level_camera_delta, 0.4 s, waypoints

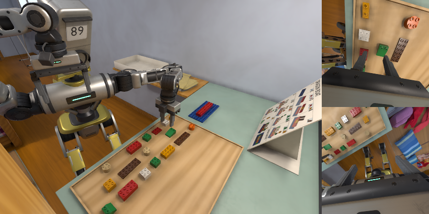R -288 244 436, 0 100 0, -83 0 -56, 110. L 36 487 600, 0 100 0, 75 0 -66, 46. Base. Camera 563, 1 56 83, 100 -1 0

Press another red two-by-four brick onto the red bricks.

R500500500 L371505399500500500500 B500500500
